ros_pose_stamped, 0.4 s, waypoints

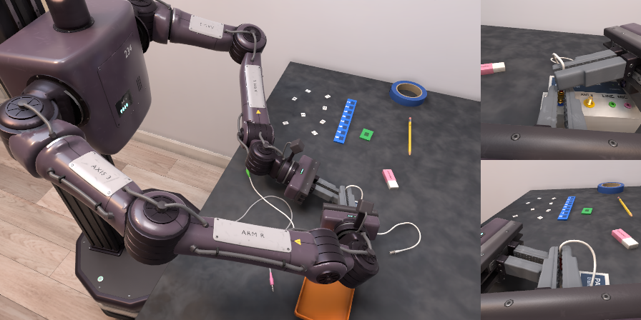R 667 -58 71, -6 97 -22, 100 6 0, 3. L 658 -54 45, 96 -19 -22, -19 -98 0, 8. Camera 546 -589 706, -16 66 -73, 97 23 0
right_pose: {position: {x: 0.6671, y: -0.0585, z: 0.0710}, orientation: {x: -0.535, y: -0.567, z: -0.430, w: 0.455}}
right_gripper: {position: 0.0035}
left_pose: {position: {x: 0.6585, y: -0.0544, z: 0.0450}, orientation: {x: 0.779, y: -0.074, z: 0.620, w: 0.060}}
left_gripper: {position: 0.0077}

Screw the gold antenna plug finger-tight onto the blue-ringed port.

right_pose: {position: {x: 0.6677, y: -0.0587, z: 0.0717}, orientation: {x: -0.536, y: -0.565, z: -0.433, w: 0.455}}
right_gripper: {position: 0.0013}
left_pose: {position: {x: 0.6621, y: -0.0506, z: 0.0450}, orientation: {x: 0.716, y: -0.312, z: 0.573, w: 0.249}}
left_gripper: {position: 0.0000}
